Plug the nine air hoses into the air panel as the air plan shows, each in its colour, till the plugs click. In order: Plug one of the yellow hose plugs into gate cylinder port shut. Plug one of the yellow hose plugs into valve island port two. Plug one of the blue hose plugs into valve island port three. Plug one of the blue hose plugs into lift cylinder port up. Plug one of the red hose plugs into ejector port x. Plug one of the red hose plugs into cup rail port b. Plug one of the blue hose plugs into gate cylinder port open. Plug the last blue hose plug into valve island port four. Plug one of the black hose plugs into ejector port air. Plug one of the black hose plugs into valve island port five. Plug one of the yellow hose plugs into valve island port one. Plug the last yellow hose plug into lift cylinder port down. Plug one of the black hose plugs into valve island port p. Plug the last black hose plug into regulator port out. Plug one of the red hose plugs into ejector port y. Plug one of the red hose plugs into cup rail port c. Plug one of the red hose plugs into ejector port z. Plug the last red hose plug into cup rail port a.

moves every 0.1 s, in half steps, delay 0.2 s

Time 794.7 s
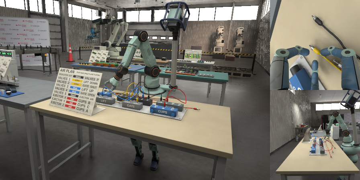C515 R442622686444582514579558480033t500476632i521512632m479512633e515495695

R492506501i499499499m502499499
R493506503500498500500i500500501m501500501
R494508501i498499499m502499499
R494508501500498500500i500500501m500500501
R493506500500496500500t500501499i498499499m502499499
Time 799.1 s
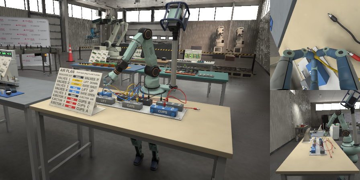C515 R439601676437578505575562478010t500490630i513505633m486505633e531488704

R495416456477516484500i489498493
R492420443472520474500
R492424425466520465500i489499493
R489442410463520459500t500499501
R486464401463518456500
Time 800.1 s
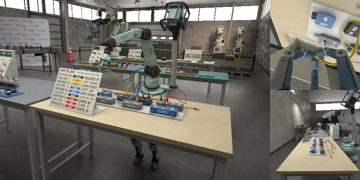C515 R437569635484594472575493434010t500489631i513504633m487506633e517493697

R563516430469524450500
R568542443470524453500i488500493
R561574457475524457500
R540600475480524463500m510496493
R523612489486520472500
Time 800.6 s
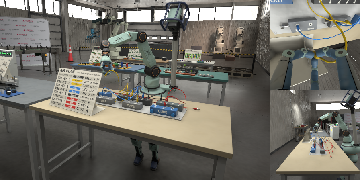C515 R452575615515583446546446430010t500489631i512504633m487506633e512497693

R508606499493512483500
R503590502500504490500
R502568501504500495500
R502546501t500503498i490497494m510496494
R500524503
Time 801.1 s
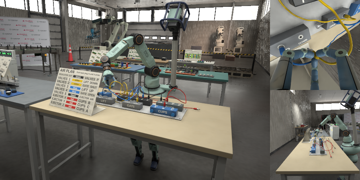C515 R456600612523575438527434430010t500489631i512504633m486506633e503504688

hold
hold
hold
hold
hold
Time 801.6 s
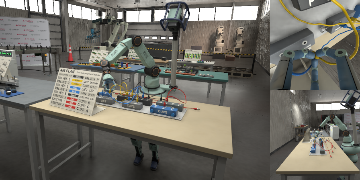C515 R456604612523575438527434430009t500491630i512503633m487506634e502505687

hold
R498506503502500494500
R497510508505500486500
R496512509505500484500
R496512509505500484500
R496510509505500484500
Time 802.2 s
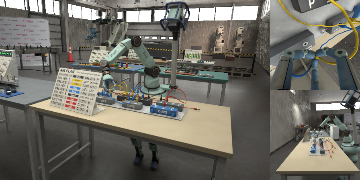C515 R456606613528575440523434428008t500491629i513503633m487507634e499508686

R497510508505500486500
R496506505503500492500
R499504502
hold
hold
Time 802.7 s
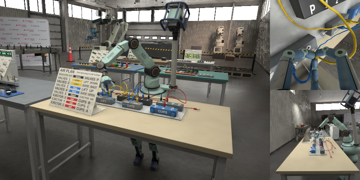C515 R455608615536574443515435426008t500491629i513503633m487507634e495511685

hold
R501500498500502497500
R504500495501506496500
R505502494499508494500
R506502492499510494500
R506504492499508494500
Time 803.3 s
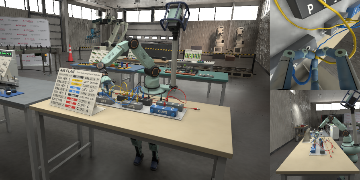C515 R456608614536573441511434425008t500491629i513503633m487507634e495511685

R504504495500504497500
R501504498
R500504500
R500506500
R500506500
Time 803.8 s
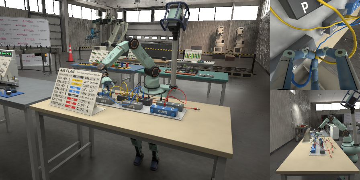C515 R457609613535572440506434425008t500491629i513503633m487507634e495511685

R500506500
R500500500
hold
hold
hold
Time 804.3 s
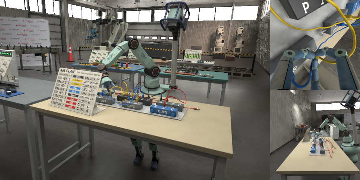C515 R457610613535572440507434425008t500491629i513503633m487507634e495512685

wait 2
R499500502
R496500505
R496502505
R498506503
R499508502
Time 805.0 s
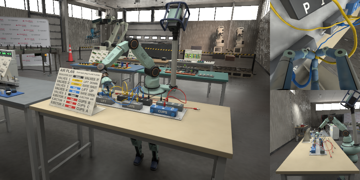C515 R457610614535572440507434425008t500491629i513503633m487507634e495512685

R499508502m510495493
R500508500
R500510500
R500510500
R500510500
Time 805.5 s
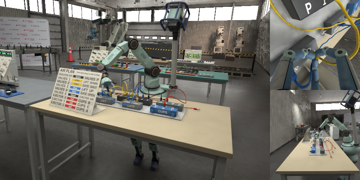C515 R456611614535572440507434425008t500492629i513502633m488508633e494512685

R500512500
R500512500m509493494
R500512500
hold
hold
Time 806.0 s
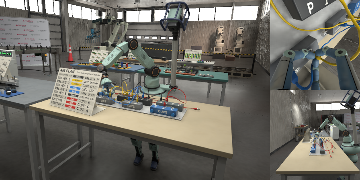C515 R456612614535572440507434425008t500492629i513502633m488509633e494513684

hold
R500496500
R500488500
R500480500
R500480500
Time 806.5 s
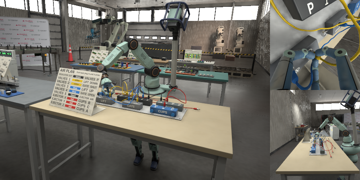C515 R456611614535572440507434425008t500491629i513501633m487507634e494512685

R500488500
hold
hold
hold
R498500503497506500500
R496500505496510502500
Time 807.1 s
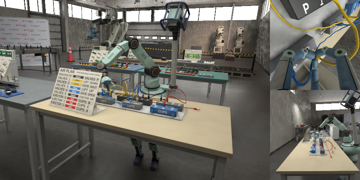C515 R456608614535572440507434425008t500491629i513501633m487507634e495511685

R497498508495512504500
R498498506493512503500
R498500503
Rt500501500
R499500502500502500500
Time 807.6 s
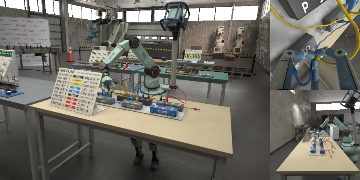C515 R456608615528569434501431428008t500491629i513501633m487507634e497509687

hold
hold
hold
hold
R502502497503502500500
R502504494506504499500
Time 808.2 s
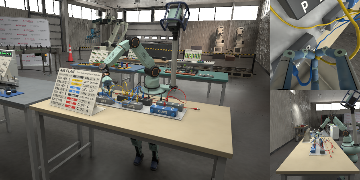C515 R455608615528569434501431428008t500491629i513501633m487507634e497508687

R503504492506506499500
R503506492506506499500
R505506494507506497500
R505504494507506497500
R501504496
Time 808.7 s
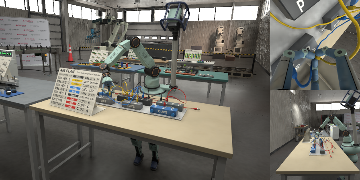C515 R456610613525573436496435424008t500491629i513501633m487507634e498508686

R500506500
R500500500
hold
hold
hold
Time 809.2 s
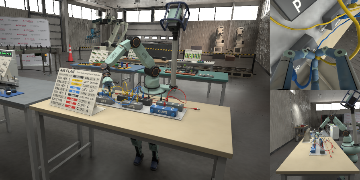C515 R456610613525574437495436423008t500491629i513501633m487507634e499508686

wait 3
R500496500
R500494500
R500496503500504500500
R501498506500510500500
R501500506500512500500
R499502504500510500500
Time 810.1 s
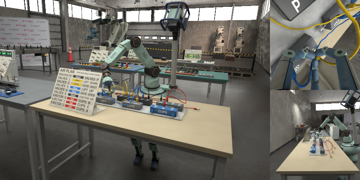C515 R457609613523574436493436423008t500491629i513501633m487507634e500507686

R500504503500506500500
R500504500
R500504500
R500506500
R500506500
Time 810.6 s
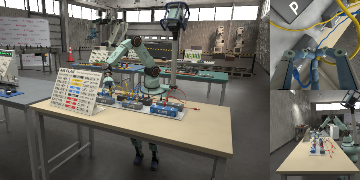C515 R457610614519574435489436424008t500491629i513501633m487507634e501506687

R500506500
R500500500
hold
hold
hold
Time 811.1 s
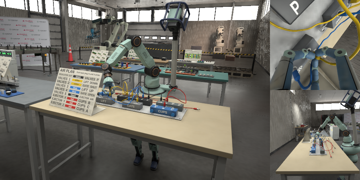C515 R457610614519574435489436424008t500491629i513501633m488507634e501506687

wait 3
R499500502
R498502506
R498504506
R498506503t500501500
R499508502i489499494
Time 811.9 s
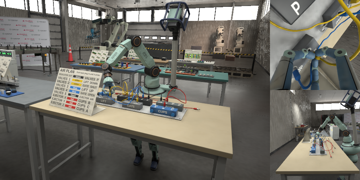C515 R456611614519574435489436424008t500491629i513502633m488507634e500506687

R500510500
R500510500
R500512500
R500512500
R498512499
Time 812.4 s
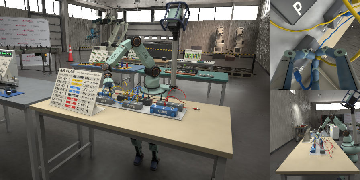C515 R456612614519574435489436424008t500492629i513501633m489509633e500507686

R498510499
R500500500500500500500
hold
Rt500501500
hold
